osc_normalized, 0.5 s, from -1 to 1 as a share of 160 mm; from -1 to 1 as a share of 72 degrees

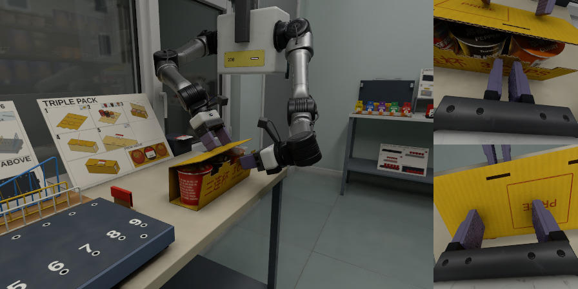R 556 167 129, -1 59 -81, 100 2 0, 72. L 554 264 84, 2 -93 -36, -100 -2 0, 13. Base. Camera 1228 600 321, -81 -53 -24, -55 84 0

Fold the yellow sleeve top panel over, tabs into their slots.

[-0.003, 0.002, 0.001, 0.005, -0.004, 0.001, -0.54, -0.001, -0.091, -0.021, -0.005, 0.002, 0.000, 0.72, 0.000, 0.000, 0.000]
